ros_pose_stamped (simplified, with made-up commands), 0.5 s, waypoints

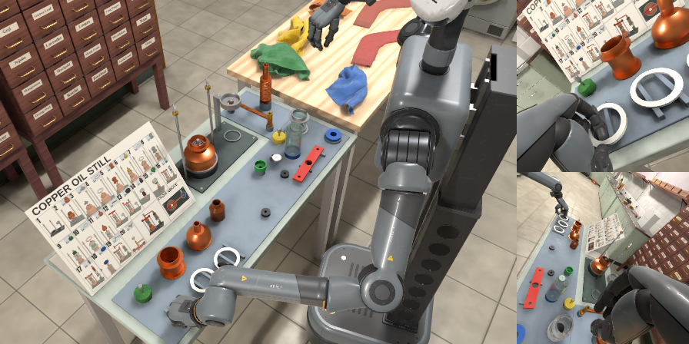R 365 -296 1119, 0 0 -100, 67 74 0, 9, tips 17 34 123, 25 60 124, 6 59 125, -13 40 67. L 479 544 793, 0 0 -100, -99 11 0, 0, tips 17 -35 108, 24 -53 110, 6 -44 68, -13 -40 60. Base. Camera 141 992 1956, 22 -63 -74, -95 -32 0
right_pose: {position: {x: 0.3649, y: -0.2963, z: 1.1193}, orientation: {x: 0.359, y: 0.933, z: 0.001, w: 0.002}}
right_gripper: {position: 0.0093}
right_thumb: {thumb_x: 0.0172, thumb_y: 0.0338, thumb_z: 0.1233}
right_index: {index_x: 0.0246, index_y: 0.0596, index_z: 0.1244}
right_middle: {middle_x: 0.0056, middle_y: 0.0595, middle_z: 0.1247}
right_ring: {ring_x: -0.0131, ring_y: 0.0400, ring_z: 0.0667}
left_pose: {position: {x: 0.4788, y: 0.5441, z: 0.7932}, orientation: {x: 0.667, y: -0.745, z: 0.000, w: 0.001}}
left_gripper: {position: 0.0000}
left_thumb: {thumb_x: 0.0170, thumb_y: -0.0346, thumb_z: 0.1081}
left_index: {index_x: 0.0244, index_y: -0.0532, index_z: 0.1105}
left_middle: {middle_x: 0.0056, middle_y: -0.0439, middle_z: 0.0680}
left_ring: {ring_x: -0.0133, ring_y: -0.0404, ring_z: 0.0603}
base: {forward: 0.0000, left: 0.0000, turn_left: 0.000}

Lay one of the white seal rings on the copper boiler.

right_pose: {position: {x: 0.3648, y: -0.2962, z: 1.1194}, orientation: {x: 0.359, y: 0.933, z: 0.001, w: 0.002}}
right_gripper: {position: 0.0091}
right_thumb: {thumb_x: 0.0172, thumb_y: 0.0331, thumb_z: 0.1233}
right_index: {index_x: 0.0246, index_y: 0.0604, index_z: 0.1249}
right_middle: {middle_x: 0.0056, middle_y: 0.0584, middle_z: 0.1238}
right_ring: {ring_x: -0.0133, ring_y: 0.0399, ring_z: 0.0661}
left_pose: {position: {x: 0.4791, y: 0.5442, z: 0.8365}, orientation: {x: 0.667, y: -0.745, z: 0.000, w: 0.000}}
left_gripper: {position: 0.0009}
left_thumb: {thumb_x: 0.0180, thumb_y: -0.0399, thumb_z: 0.1058}
left_index: {index_x: 0.0245, index_y: -0.0472, index_z: 0.1068}
left_middle: {middle_x: 0.0056, middle_y: -0.0450, middle_z: 0.0651}
left_ring: {ring_x: -0.0132, ring_y: -0.0414, ring_z: 0.0583}
base: {forward: 0.0003, left: 0.0000, turn_left: 0.000}
